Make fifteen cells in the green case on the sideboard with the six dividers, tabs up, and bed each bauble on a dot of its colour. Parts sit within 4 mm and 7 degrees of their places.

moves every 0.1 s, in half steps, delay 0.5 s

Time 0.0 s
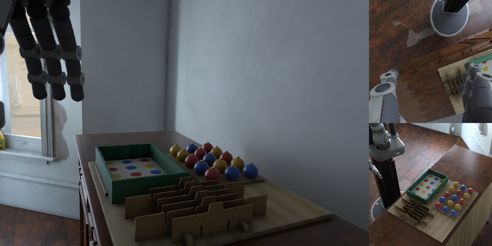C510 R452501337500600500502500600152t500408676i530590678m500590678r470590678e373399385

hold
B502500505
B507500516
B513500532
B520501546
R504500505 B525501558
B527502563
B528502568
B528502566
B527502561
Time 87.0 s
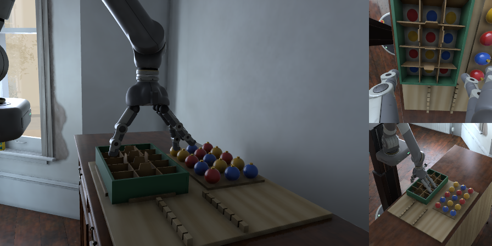C510 R480543431501600501590499543149t500412676i530624657m500585678r470622659e412402420

R528502536502482499500t500507500m500488500
R529502533502482499500t500508500m500488500
R527502532502482499500t500509500m500488500
R526502535501484497500t500509500m500488495
R526502537501484497500t500510499m500488489
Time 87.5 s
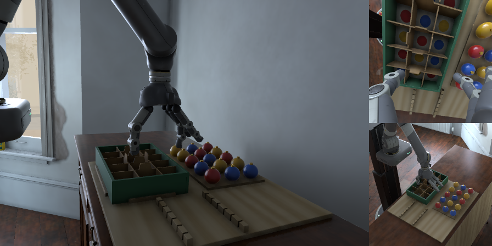C510 R487544440502600501582498557116t500426676i530624657m500566678r470622660e418405421

R528502536502482499500t500510500m500487483
R529504533502482499500t500510500m500489487
R527504534504484498500t500510500m500489493
R526502535503484497500t500511493m500490498
R527502534501482497500t500512488m500487499
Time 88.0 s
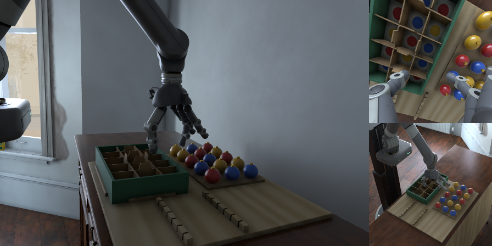C510 R495544450502600503571497570087t500437676i530624657m500547677r470622660e425409423

R527504534502482499500t500512484m500489500
R527508534502482499500t500512487m500495500
R527508534501484497500t500509492m500496500
R525512533501484497500t500507497
R523518529502484499500t500505500
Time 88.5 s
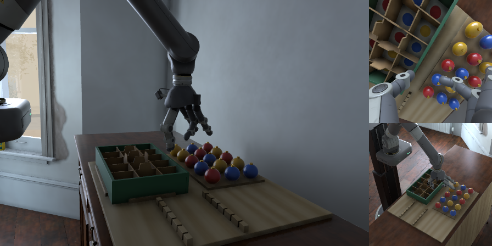C510 R503545460502600505558495581054t500451675i530624657m500528660r470622660e431413425

R517520521502484499500t500505501
R510520513501488497500t500507501
R505514507t500506500
R501504502t500506500
R499500498500500500500t500505500
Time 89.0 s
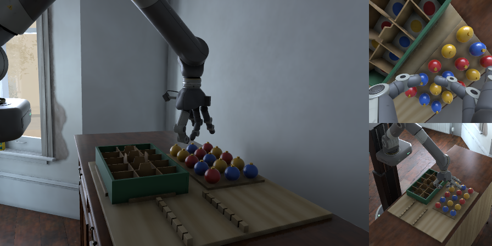C510 R511548470502600506542494590025t500469657i530624657m500517660r470622660e440421429

Rt500500499m500499500
Rt500502500m500501500
Rt500501499m500498499
Rt500503499i500496504m500495498r500500499
Rt500501500i500501500m500499500r500503497
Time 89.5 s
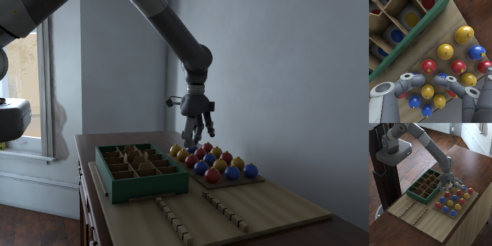C510 R513551473502600507536493593017t500476658i530624657m500517660r470622660e442423429

Rt500502501m500502501r500505496
Rr500505496
Rt500501500r500504496
Rr500501499
R500514500r500501499
R498530501r500503497
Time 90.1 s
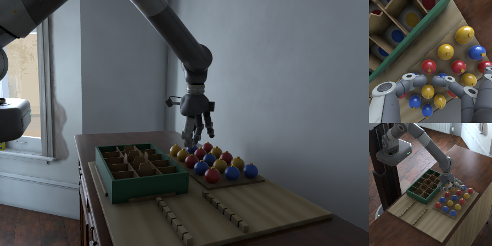C510 R513551473502600507536493593011t500480657i530624658m500514659r470620661e442423429

R498536501
R498530501
R498522501
R500514500
R500506500
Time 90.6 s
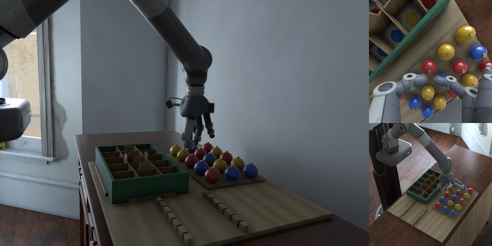C510 R513555473502600506536493593013t500481658i530624658m500517660r470623659e444425430

R500502500
hold
Rt500505500m500495500r500502498
hold
Rm500495500
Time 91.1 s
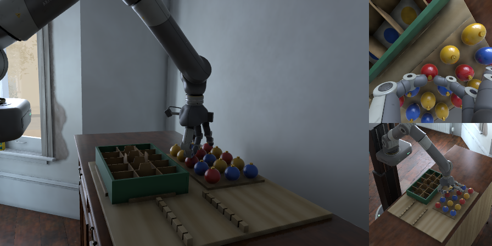C510 R513560473502600506536493593013t500481658i530624658m500517660r470622659e446427431

Rt500503501m500500499
Rt500499500m500499499
Rt500500499i500498501m500496498r500501499
R500498500i500496503m500496499r500499501
R500492500i500496504r500498502
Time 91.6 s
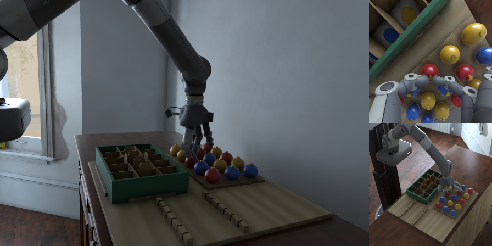C510 R513560473502600507536493593005t500485657i530624658m500513660r470621660e446427431

R500482500i500499501r500498502
R500470500t500502499i500500499
R500470500i500499500r500498501
R500484500i500499501
Ri500495504
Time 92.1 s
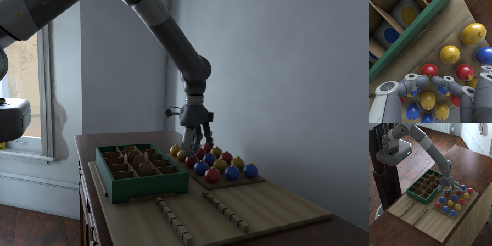C510 R513560473502600507536493593004t500484657i530618663m500511659r470620662e446427431

hold
Ri500499501r500504497
R500490500i500500499
R499472498
R494454496i500501499
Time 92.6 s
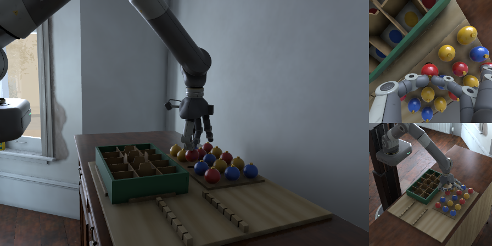C510 R513554473502600507536493593003t500485657i530617663m500511660r470613667e443424430

R482438493i500498501
R464436482
R442446470
R423462461
R413480459
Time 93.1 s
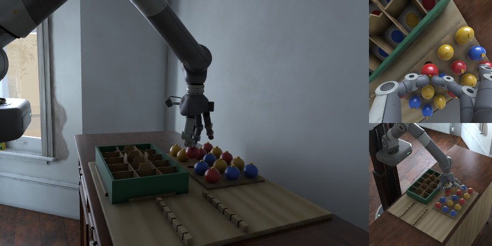C510 R512549473502600507536493593003t500485657i530613666m500511660r470613667e441421429

R410494456
R410500456
R412504455
R415512458
R429528465
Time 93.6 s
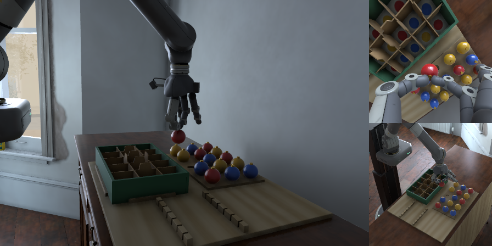C510 R498536466503600507536493593003t500485657i530610667m500511660r470613666e427410424

R454548478
R478560490
R494560496
R499552498
R497542499
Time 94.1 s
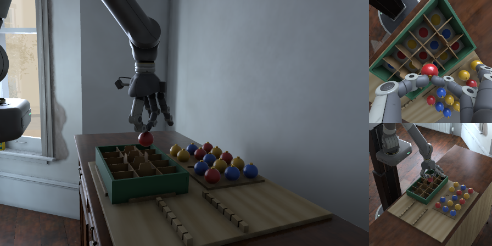C510 R472539453503600507536493593003t500485657i530610668m500511660r470613666e406400420

R498530501
R500520500
R500512500
hold
hold
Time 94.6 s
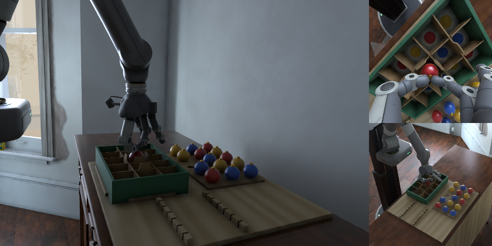C510 R469553451502600507536493593003t500485657i530610668m500511660r470613666e415403420

R500498500t500501500
R500494500m500499500r500501499
R500490500t500499500m500501500r500501500
R499486498t500498500m500502500r500501500
R500476500t500496500m500504500
R503468503i500506496m500505500r500505496
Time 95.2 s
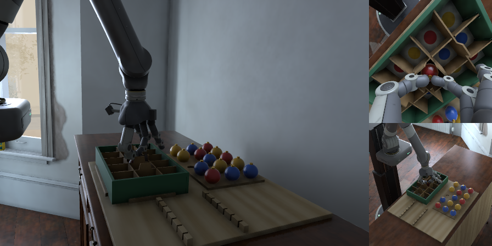C510 R469557451502600507536493593003t500485657i530610668m500511660r470613666e419405421

R513462516500502500500i500510493r500507494
R526462535500506500500i500511492r500506495
R540476555499510503500i500508494
R553490569499514503500i500505496r500505496
R558498575498516501500r500505496
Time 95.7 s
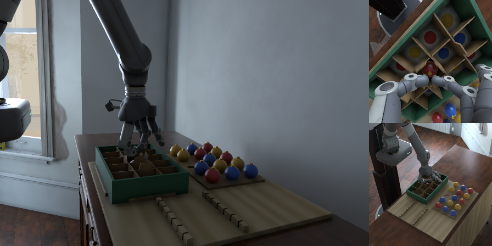C510 R469553451502600507536493593007t500483658i530610668m500513660r470614666e416404421

R559500577500518500500i500501499r500505496
R558500580500518500500r500505495
R559500579499516498500r500504496
R559500579499516498500r500504496
R559498577500516500500
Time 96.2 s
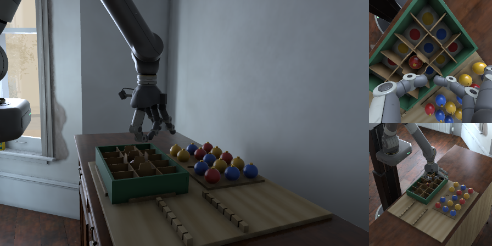C510 R479546465502600506544494590013t500481657i530624658m500517660r470618663e420406427

R559500577500518500500
R559502577499518498500
R555504574499514498500
R549506566500514500500
R540512555502512499500r500505496
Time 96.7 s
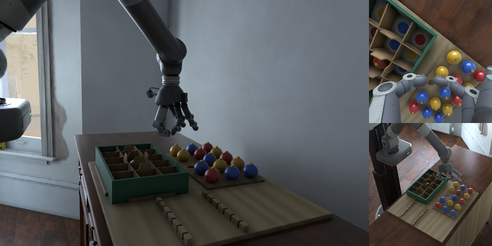C510 R494546485502600504557496582013t500481657i530624657m500517660r470620661e430414437

R530518541501510497500
R519520525501506497500r500503497
R510518513501504497500
R505510502
R500504500
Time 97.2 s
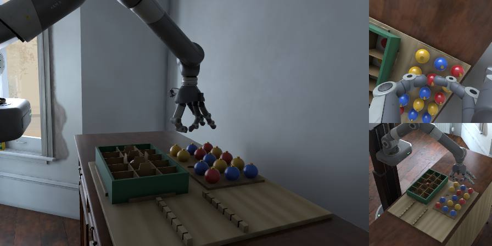C510 R511547507501600502571498571013t500481657i530624657m500517660r470621660e442432453

hold
hold
R500516500
R499534498
R498536501
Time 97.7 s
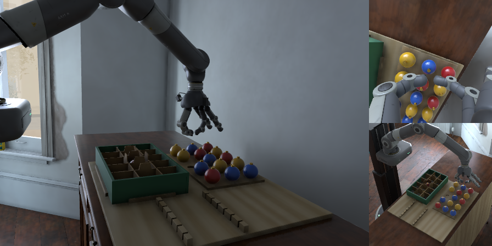C510 R515551512503600502574497567013t500481657i530624657m500517660r470625657e444436457

R498528501
R500520500
R499514498
R500506500
hold
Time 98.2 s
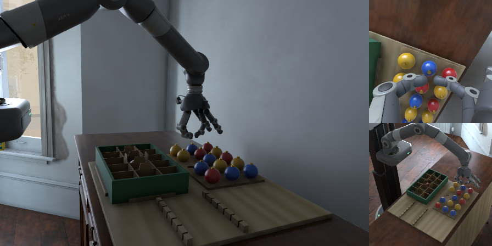C510 R514555512503600502574496567013t500481657i530624657m500517660r470625657e445438457

hold
Rt500505500m500495500
hold
Rm500495500
Rt500504500m500495500
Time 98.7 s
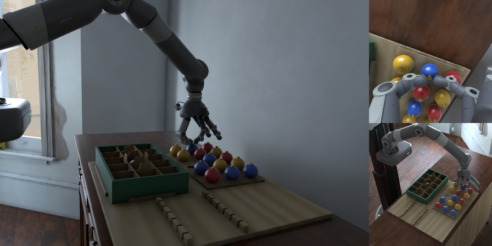C510 R514560512503600502574496567013t500481657i530624657m500517660r470625657e446440458

Rt500499500m500499499
Rt500500499i500497503m500497498r500496504
R502498499i500494505r500493506
R500492500t500502499i500494505m500497499r500493506
R500480500
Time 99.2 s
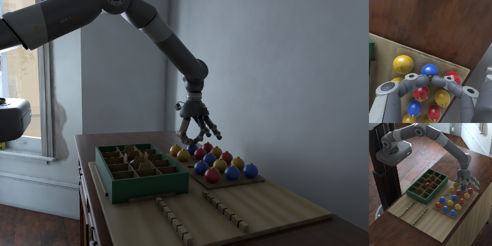C510 R514560512503600502574496567004t500485658i530624657m500512660r470625657e446440458

R500468500i500495504r500495504
R500470500i500495504
Ri500495503r500496503
hold
Ri500498501
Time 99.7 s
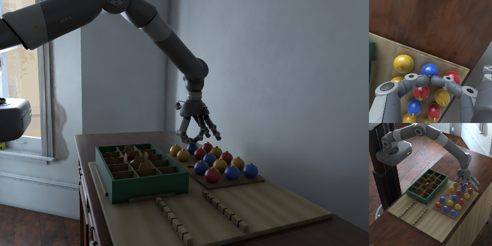C510 R514558512503600502574496567003t500484658i530619662m500511660r470618663e445439458

Ri500498501r500499501
R499488498
R499468498
R491446495r500502498e488472481
R477432488e477456475
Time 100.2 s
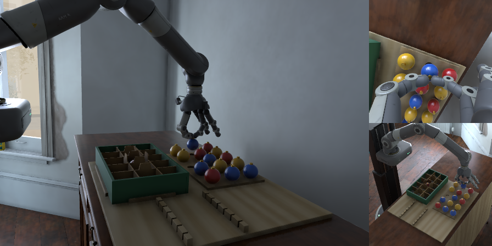C510 R514554512503600502574496567003t500485658i530612666m500511660r470614666e444437457

R457434475
R432448463r500498501
R414468456499500503500t500502499r500496503
R408486452
R407498450
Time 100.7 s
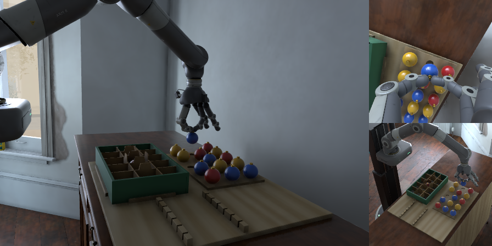C510 R513546511503600503574496567003t500485658i530610667m500511660r470613666e442434455

R407502448
R405500449
R405500449
R407502450
R410508451
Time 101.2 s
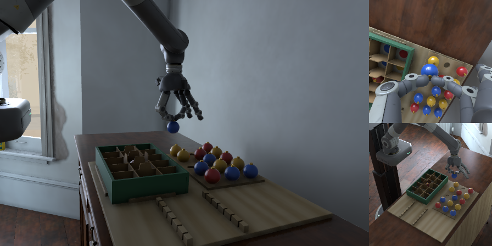C510 R492536500503600503574496567003t500485658i530610667m500511660r470611667e428415445

R424526458
R447550472
R475564487
R492564497
R497556499
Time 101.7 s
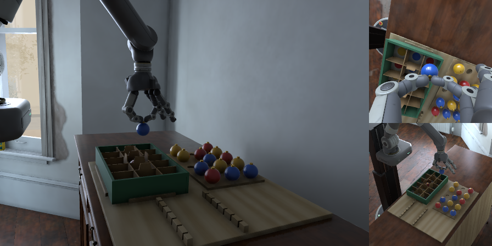C510 R466536486503600503574496567003t500485658i530610667m500511660r470611668e409403436

R499544498
R500532500
R500522500
R500512500
R500504500
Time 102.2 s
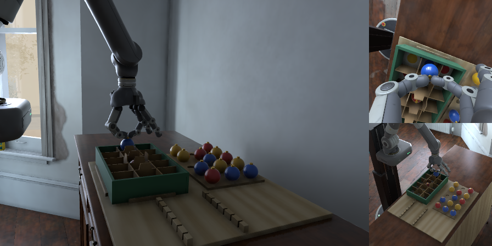C510 R456551481502600502574497567003t500485658i530610667m500511660r470611668e409403437

hold
hold
Rt500501500m500499500
Rt500501500m500499500
Rt500498500m500502500
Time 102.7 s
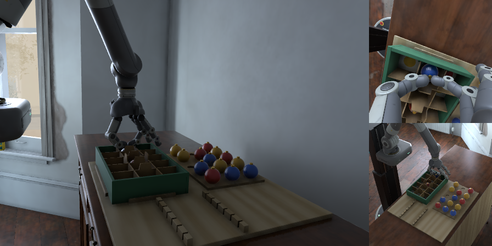C510 R456558481502600502574497567003t500485658i530610667m500511660r470611668e415406441

Rt500497500m500503500
Rt500496500i500502499m500505500r500502499
Ri500508495r500507494
Ri500510493m500503500r500510492
Ri500509493r500510492
R500498500i500506495r500507494
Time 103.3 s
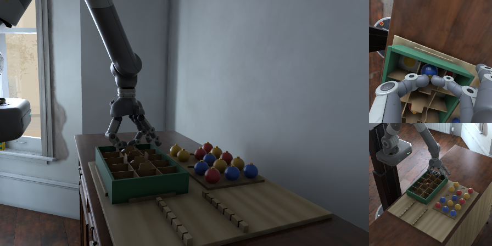C510 R456558481502600502574497567004t500484658i530610667m500512660r470611668e415406441

R500494500i500504496r500504497
R500486500i500503497
R500474500
R506462500
R519454499500502500500
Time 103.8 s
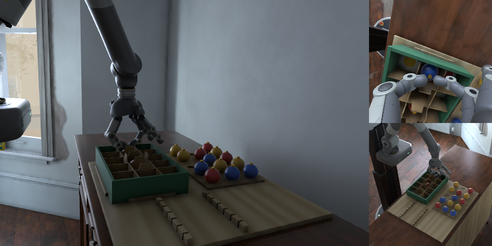C510 R456558481502600502574497567012t500481658i530621660m500517660r470622659e415406441

R543458499500506500500
R571474498500510500500
R589490499500512500500
R598498500500512500500
R598500500500510500500
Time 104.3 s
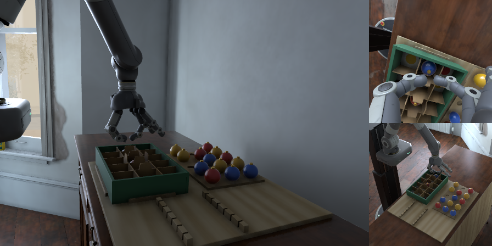C510 R457551481502600502574497567013t500481658i530624657m500517660r470624657e411404438

R597500498500512500500
R597500498499512498500
R597500498501510497500
R597500498501512497500
R597500498501512497500
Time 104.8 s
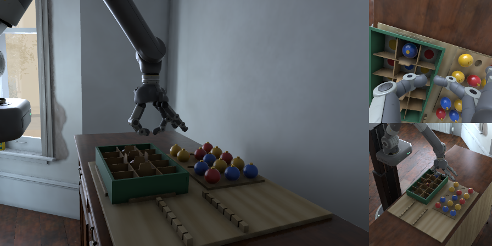C510 R479546481502600502580497560013t500481658i530624657m500517660r470624657e418407437

R593502500501510497500
R587504500501510497500
R576510500501508497500
R560516499499508498500
R540520498500506500500
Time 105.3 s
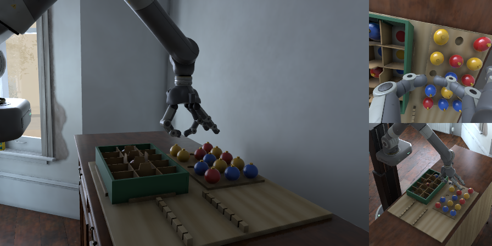C510 R506546480503600502587497550013t500481658i530624657m500517660r470624657e433417440

R522520501502504499500
R509516501501502497500
hold
R500502500
hold
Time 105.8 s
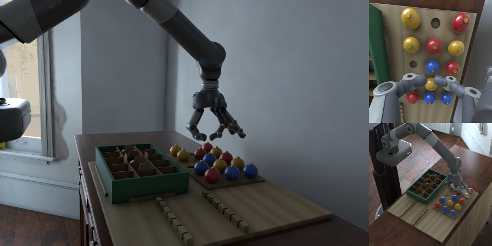C510 R527549480503600501590497542013t500481658i530624657m500517660r470624657e445430443

hold
R500516500
R500532500
R500536500
R500528500
R497520499
